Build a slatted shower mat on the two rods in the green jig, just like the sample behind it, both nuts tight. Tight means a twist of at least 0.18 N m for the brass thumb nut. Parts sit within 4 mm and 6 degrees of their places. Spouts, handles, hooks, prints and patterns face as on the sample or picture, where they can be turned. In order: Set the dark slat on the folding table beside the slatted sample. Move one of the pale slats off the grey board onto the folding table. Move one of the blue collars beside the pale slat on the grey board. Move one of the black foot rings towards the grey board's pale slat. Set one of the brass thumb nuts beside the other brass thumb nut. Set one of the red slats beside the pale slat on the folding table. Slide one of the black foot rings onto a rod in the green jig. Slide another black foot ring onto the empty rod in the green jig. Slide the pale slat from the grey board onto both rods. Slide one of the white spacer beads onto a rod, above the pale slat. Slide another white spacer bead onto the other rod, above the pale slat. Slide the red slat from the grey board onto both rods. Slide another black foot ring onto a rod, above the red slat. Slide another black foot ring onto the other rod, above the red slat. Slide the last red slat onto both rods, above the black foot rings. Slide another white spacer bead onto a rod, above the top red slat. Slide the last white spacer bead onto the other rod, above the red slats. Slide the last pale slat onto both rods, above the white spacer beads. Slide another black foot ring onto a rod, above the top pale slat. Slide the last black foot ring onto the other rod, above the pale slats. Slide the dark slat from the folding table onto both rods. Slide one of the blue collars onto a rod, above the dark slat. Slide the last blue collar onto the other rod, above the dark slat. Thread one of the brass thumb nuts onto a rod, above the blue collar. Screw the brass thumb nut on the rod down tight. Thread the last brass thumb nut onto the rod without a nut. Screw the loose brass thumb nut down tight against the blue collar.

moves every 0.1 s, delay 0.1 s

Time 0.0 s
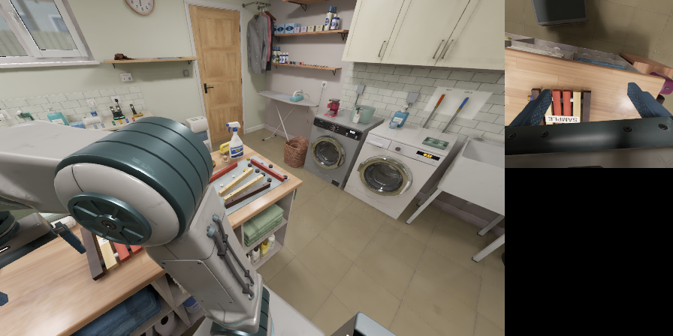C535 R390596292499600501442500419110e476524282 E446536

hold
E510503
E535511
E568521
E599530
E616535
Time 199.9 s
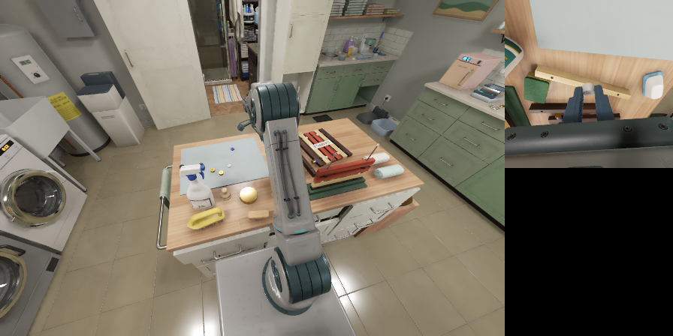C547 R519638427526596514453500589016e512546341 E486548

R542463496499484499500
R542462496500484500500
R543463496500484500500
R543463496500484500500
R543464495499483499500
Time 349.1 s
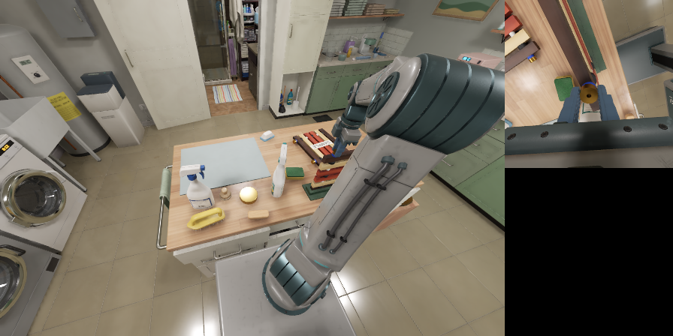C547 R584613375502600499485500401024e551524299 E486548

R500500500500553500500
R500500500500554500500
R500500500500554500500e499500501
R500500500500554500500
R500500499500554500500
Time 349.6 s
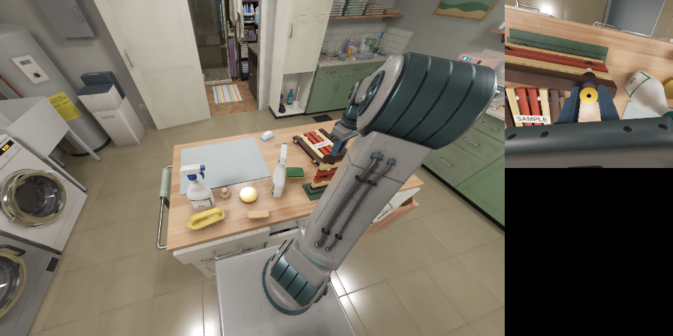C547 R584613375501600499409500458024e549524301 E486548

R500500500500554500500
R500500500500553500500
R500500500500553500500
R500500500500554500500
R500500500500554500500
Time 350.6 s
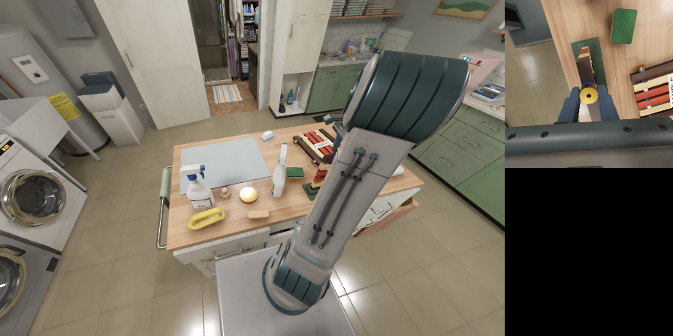C547 R584613375500600501497499600024e544523303 E486548

R499500500500554500500
R500500500500554500500
R499500500500553500500
R500500500500553500500
R500500500500554500500
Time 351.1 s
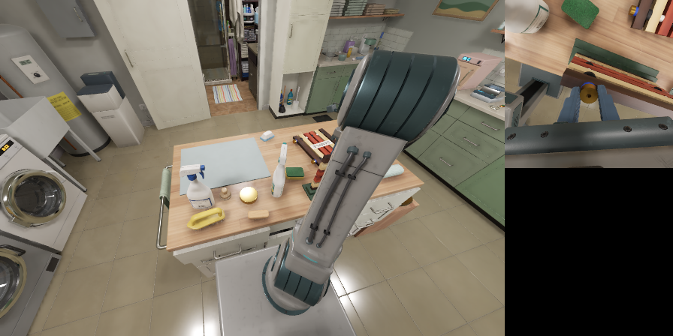C547 R584613375501600501582498557024e542523303 E486548

R500500500500554500500
R500500500500550500500
R500500500500532500500
hold
R500500500500502500500
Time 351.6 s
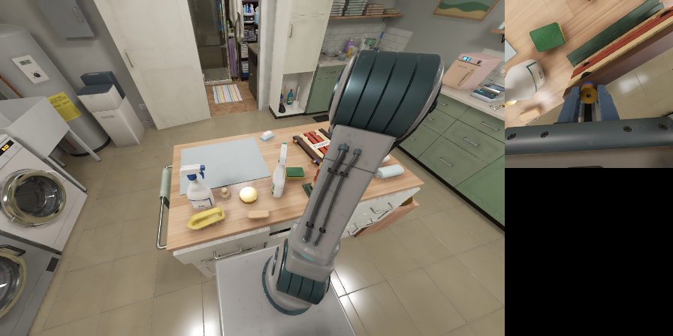C547 R584613375502600501597499475024e540523305 E486548

hold
hold
R500500500500500500510
R500500500500500500508
hold
hold
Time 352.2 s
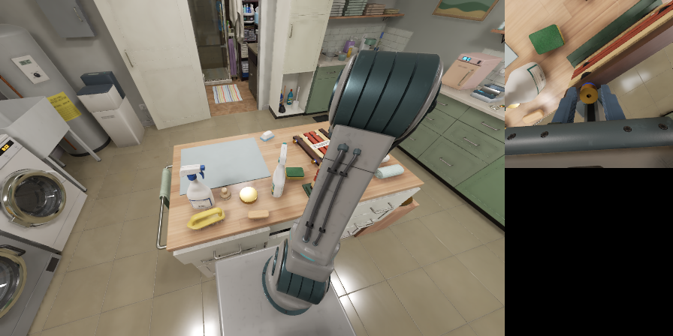C547 R584613375502600501596499473034e540523305 E486548

R499500500500496500500
R499500500500478500500
R500500500500458500500
R501500500500448500500
R500500500500446500500e507500496
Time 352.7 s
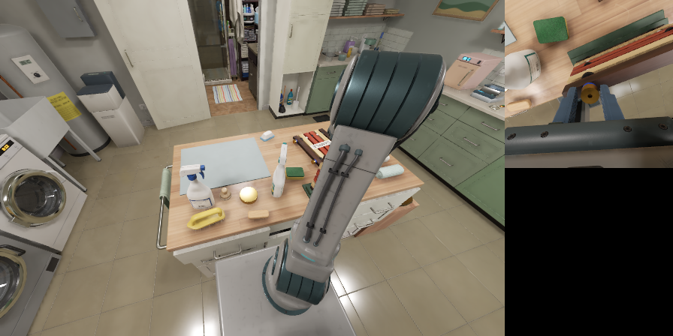C547 R584613375501600501600498504032e540523304 E486548

R500500499500446500500
R500500499500447500500
R500500500500447500500
R500500500500446500500
R501500500500446500500
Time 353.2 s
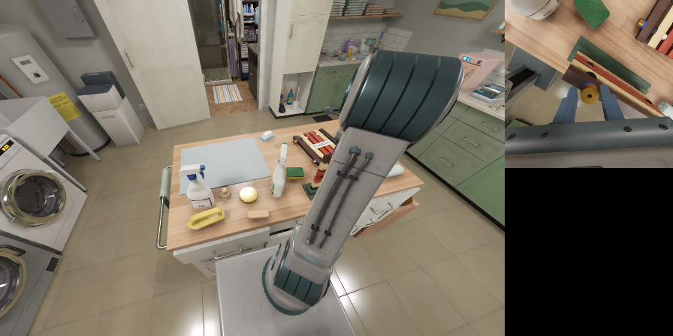C547 R584613375501600501560498580032e543523303 E486548

R500500500500446500500
R500500500500447500500
R500500500500447500500
R500500500500446500500
R500500500500446500500
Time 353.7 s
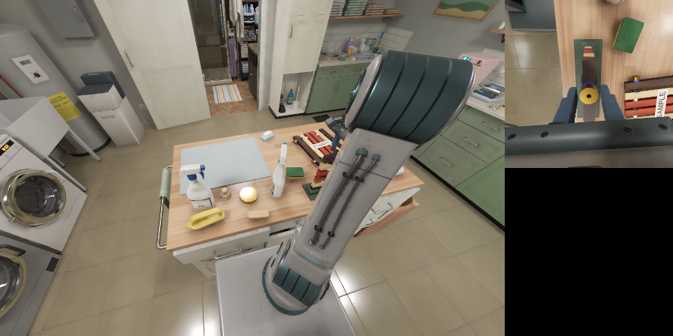C547 R584613375500600501457499590032e545523302 E486548

R500500500500446500500
R500499500500446500500e508500497
R500499500500446500500
R501500500500447500500
R500501500500447500500
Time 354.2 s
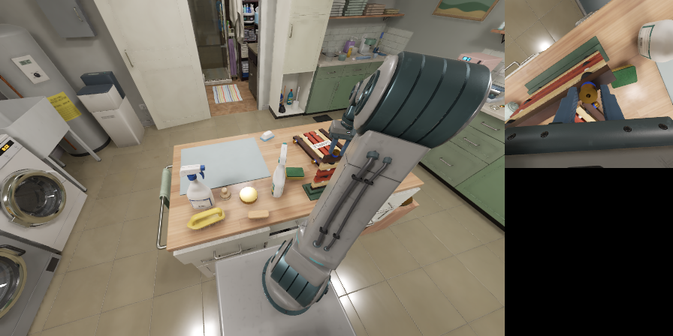C547 R584613375500600500401500513032e548524301 E486548

R500500500500446500500
R500500500500446500500
R500500500500446500500
R500500500500447500500
R500500500500447500500
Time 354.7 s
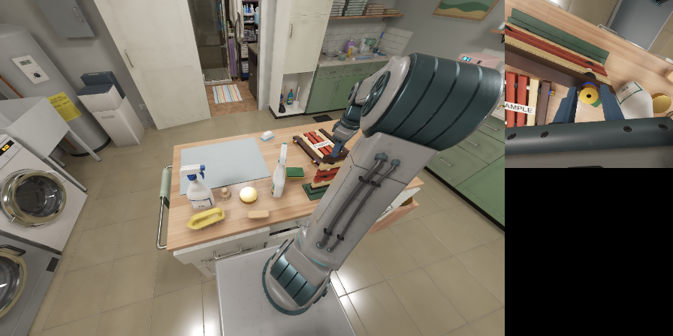C547 R584613375500600499435500424032e551524300 E486548

R500500500501446500500
R500500500501446500500
R500499500500446500500
R500500500500446500500e508502496
R500500501500447500500
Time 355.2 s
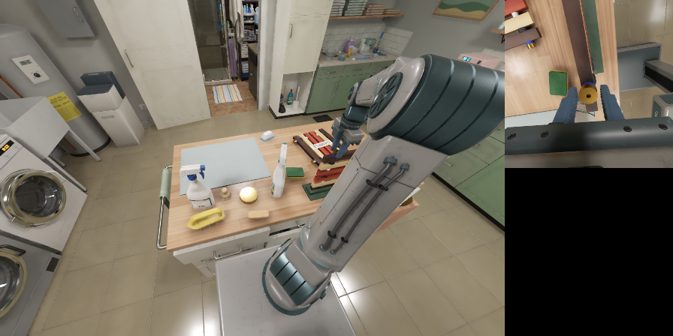C547 R584613375501600500527499404032e553524299 E486548

R500500500500450500500
R499500500500468500500
hold
R500500500
hold
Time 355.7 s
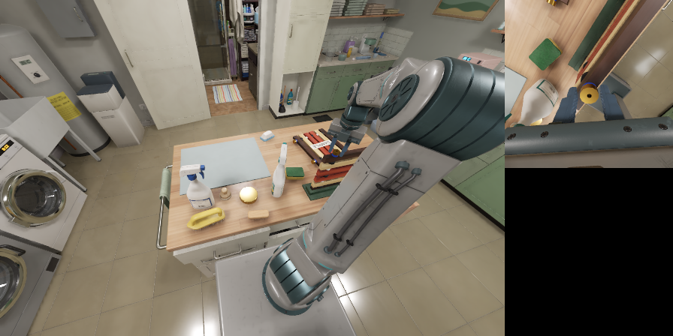C547 R584613375502600500582499442032e555525297 E486548

R500500500500500500482
hold
hold
hold
R500500500500504500500
R500500500500522500500
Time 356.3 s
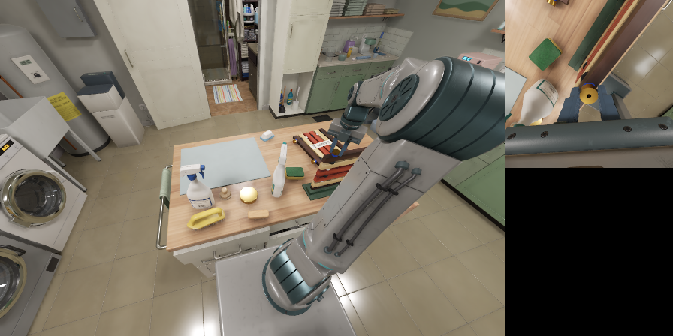C547 R584613375502600500582499442025e555525297 E486548

R500500500500542500500
R500500500500552500500
R500500500500553500500
R500500500500553500500
R500500500500554500500
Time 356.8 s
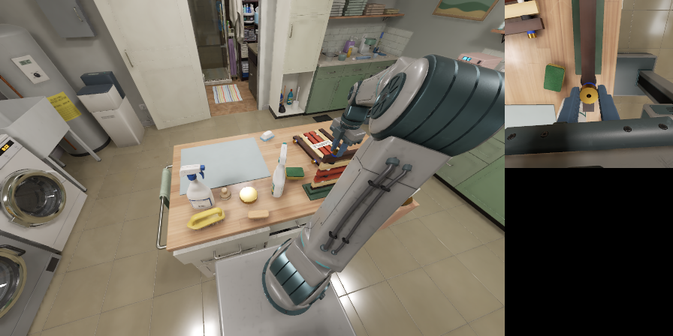C547 R584613375501600500524499403025e553524299 E486548

R500500500500554500500
R500500500500554500500e498500502
R500500500500553500500
R500500500500553500500
R500500500500554500500
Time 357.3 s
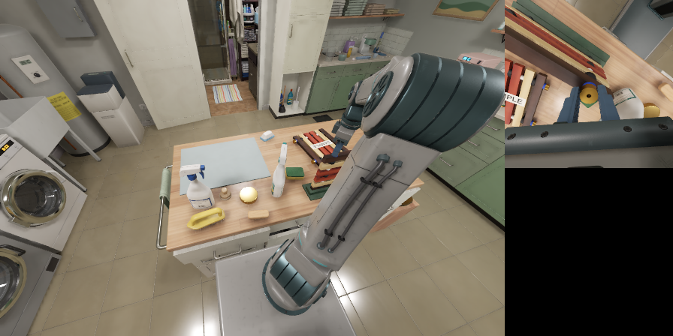C547 R584613375501600500433500426025e550524300 E486548

R500500500500554500500
R500500500500554500500
R500500500500554500500
R500500500500554500500
R500500500500553500500
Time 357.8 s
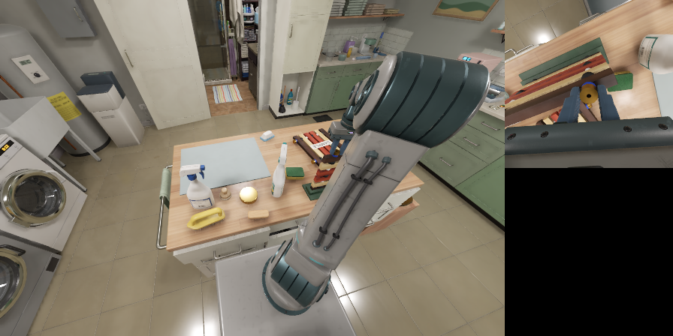C547 R584613375500600500401500516025e547524301 E486548

R500500500500553500500
R500500500500554500500
R500500500500554500500e498499500
R500500500500554500500
R500500499500554500500
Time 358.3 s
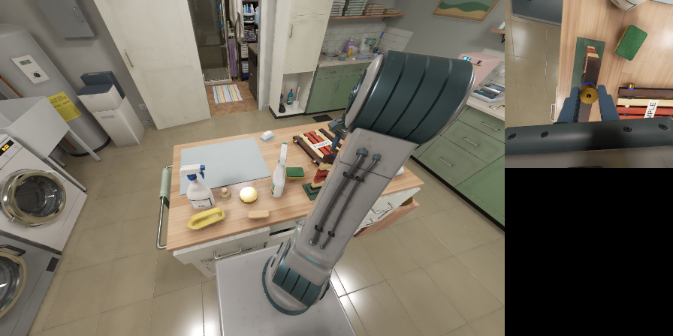C547 R584613375500600501450499587025e545523302 E486548

R500500500500553500500
R500500500500553500500
R500500500500554500500
R500500500500554500500
R500500500500554500500
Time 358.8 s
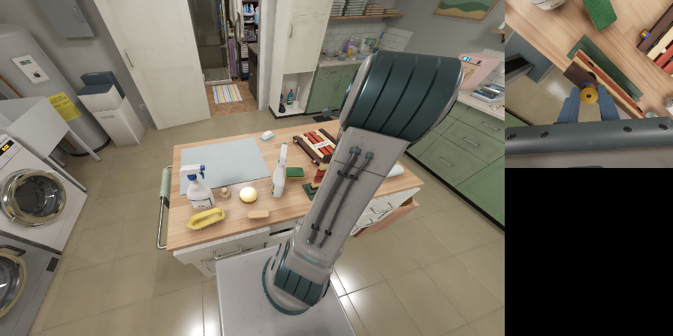C547 R584613375501600501554498584025e543523303 E486548

R500500500500554500500
R500500500500554500500
R500500500500553500500e499500501
R500500500500550500500
R500500500500532500500
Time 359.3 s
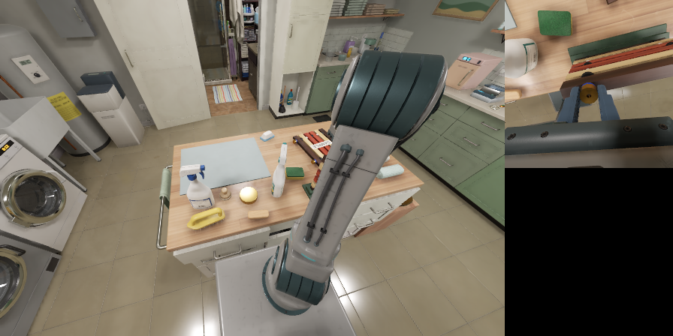C547 R584613375501600501600498502025e541523305 E486548

R500500500500512500500
hold
R500500500
R500500500500500500510
R500500500500500500507
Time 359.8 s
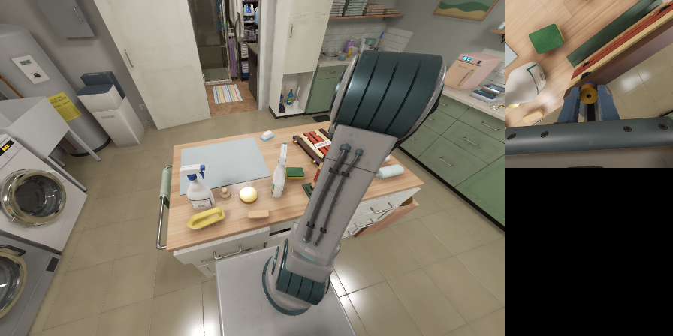C547 R584613375501600501596499473025e540524305 E486548

hold
hold
R499500500500496500500
R499500500500477500500
R500500500500458500500
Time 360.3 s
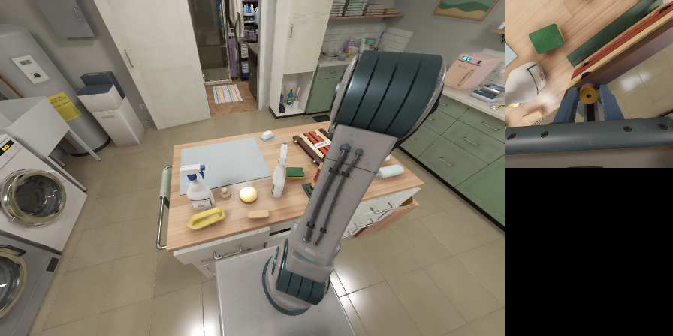C547 R584613375501600501596499474032e540524305 E486548

R501500500500448500500
R500500500500446500500
R500500500500446500500
R500500500500446500500
R500500500500446500500
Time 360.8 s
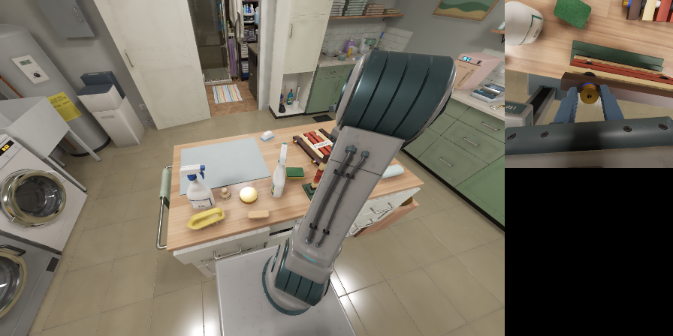C547 R584613375501600501580498560032e542523304 E486548

R500499500500446500500
R500499500500446500500
R501500500500446500500
R500501500500446500500
R500500500500445500500
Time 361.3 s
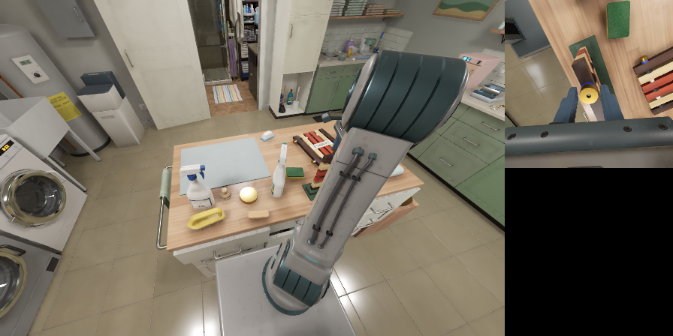C547 R584613375501600501493499600032e544523303 E486548

R500500499499445500500e508501497
R500500500499446500500
R501500500500446500500
R500500500500446500500
R500500500500446500500
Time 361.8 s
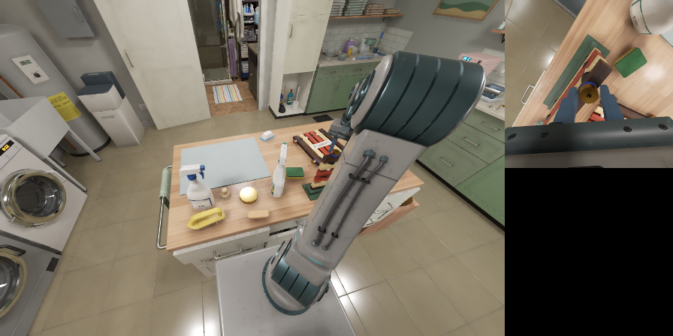C547 R584613375500600500412500548032e547524302 E486548

R500500500500446500500
R500500500500446500500
R500500500500446500500
R500500500500446500500
R500500500500446500500
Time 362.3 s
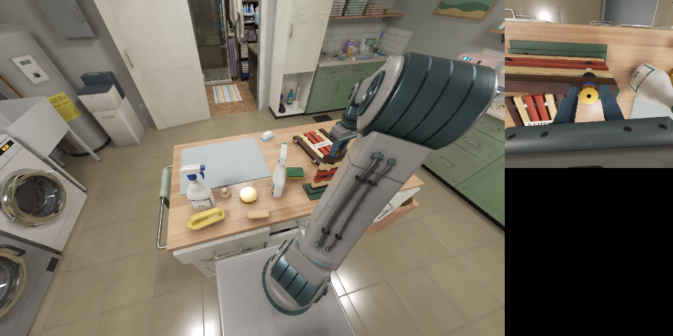C547 R584613375501600500412501453032e549524301 E486548

R500500500500446500500
R500500500500446500500
R500500500500446500500e508501496
R500500500500446500500
R500500500500446500500
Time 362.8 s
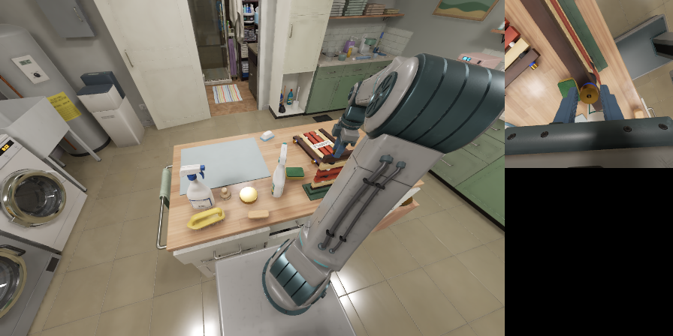C547 R584613375501600500492500400032e552524299 E486548

R499500501500449500500
R500500500500468500500
R501500500500488500500
R500500500
hold
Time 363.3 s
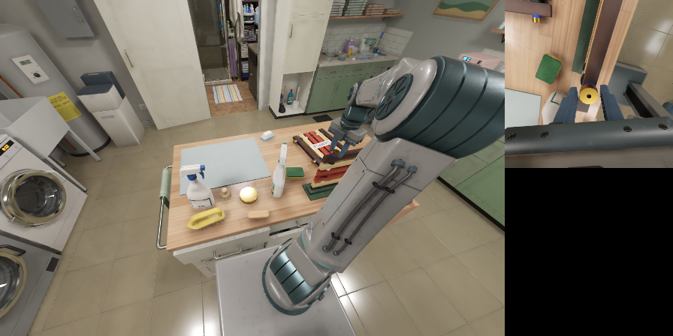C547 R584613375502600500557499418032e554525298 E486548

hold
hold
R500500500500500500483
hold
hold
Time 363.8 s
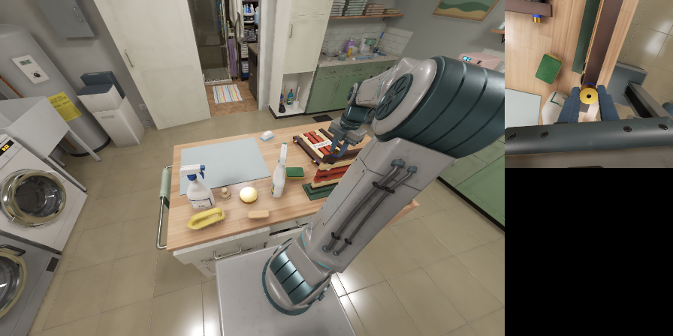C547 R584613375502600500557499418024e554525298 E486548

hold
R500500500500512500500
R500500500500534500500
R500500500500549500500
R500500500500553500500
R500500500500554500500
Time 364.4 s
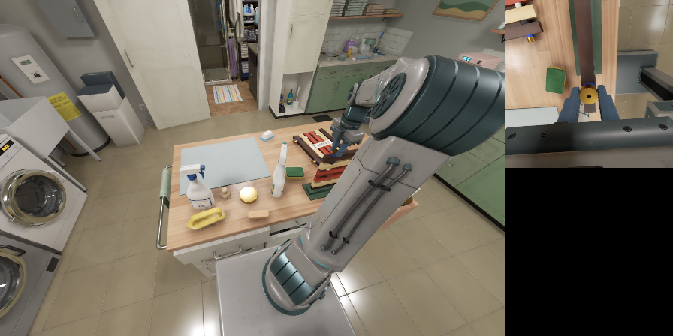C547 R584613375501600500519499402024e553524299 E486548

R500500500500555500500
R500500500500555500500
R500500500500554500500
R500500500500554500500
R500500500500555500500e498500501
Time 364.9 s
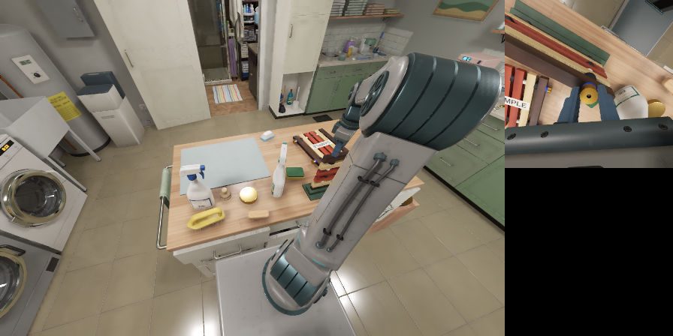C547 R584613375501600500427500431024e550524301 E486548

R500500500500555500500
R500500500500554500500
R500500500500554500500
R500500500500555500500
R500500500500555500500
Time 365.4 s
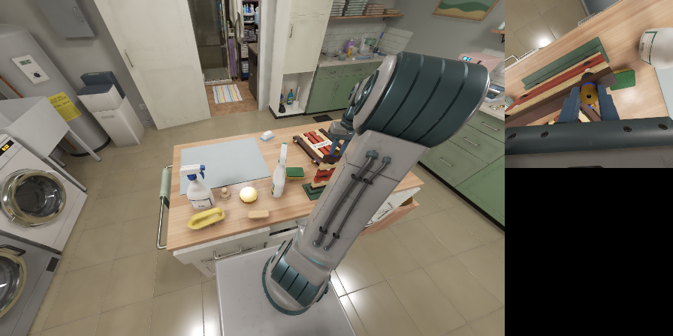C547 R584613375500600500403500524024e548524302 E486548

R500500500500555500500
R500500500500554500500
R500500500500554500500
R500500500500555500500
R500500500500555500500
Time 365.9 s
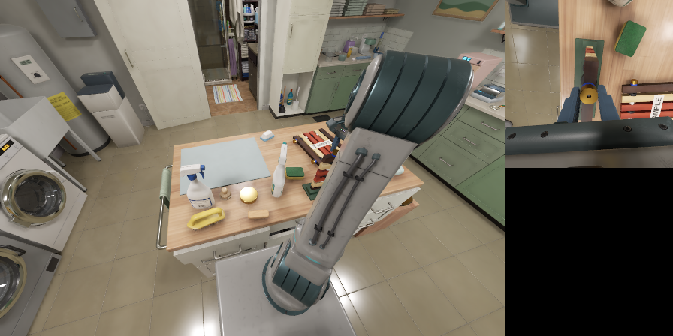C547 R584613375500600501468499595024e545523303 E486548

R500500500500555500500e499499500
R500500500500555500500
R500500500500547500500
R500500500500533500500
R500500500500492500500
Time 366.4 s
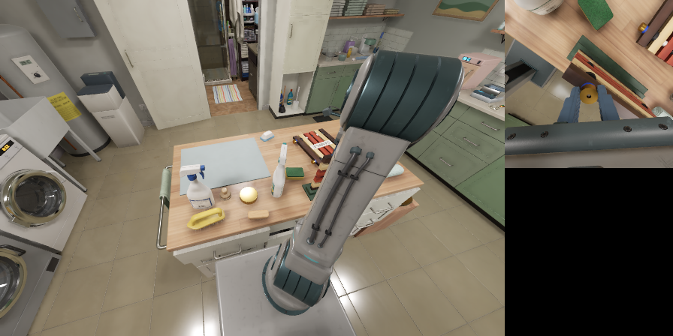C547 R584614375501600501559499581024e543523303 E486548

hold
hold
hold
hold
R500500500500499500516
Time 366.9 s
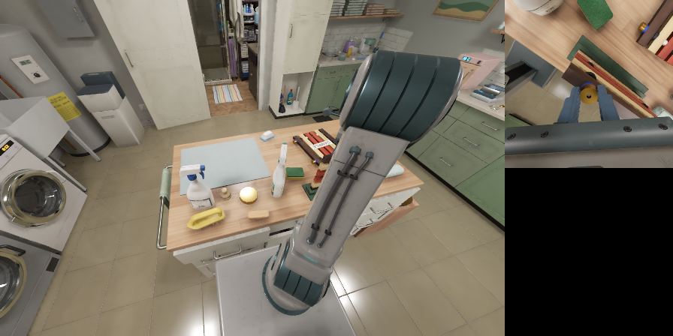C547 R584614375501600501554499584024e543523303 E486548

hold
hold
hold
R500498500
R500490500
R499480499
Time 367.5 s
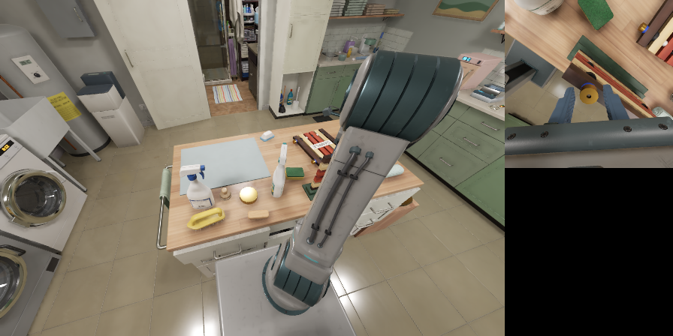C547 R584613375501600501553499585040e543523303 E486548

R497468497
R492462495
R482462489
R474467484
R472472483
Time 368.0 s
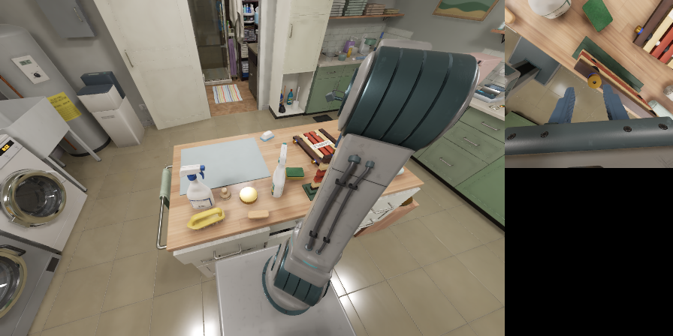C547 R580597372501600501553499585040e539521296 E486548

R475477484
R481484489
R488490493
R494495497
hold
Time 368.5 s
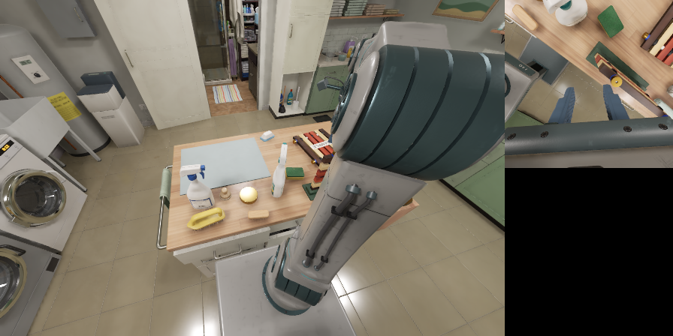C547 R569586366501600501553498585040e533518285 E486548

hold
hold
hold
hold
hold
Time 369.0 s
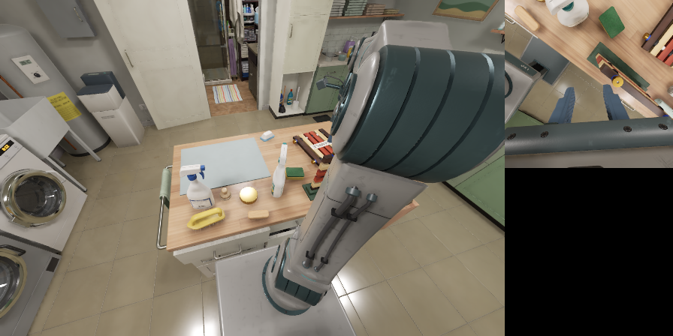C547 R568586365501600501553499585040e533518285 E486548

hold
hold
hold
hold
hold
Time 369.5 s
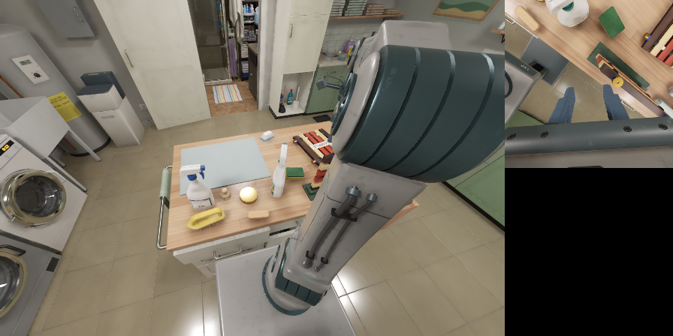C547 R568586365501600501553499585040e533518285 E486548

done
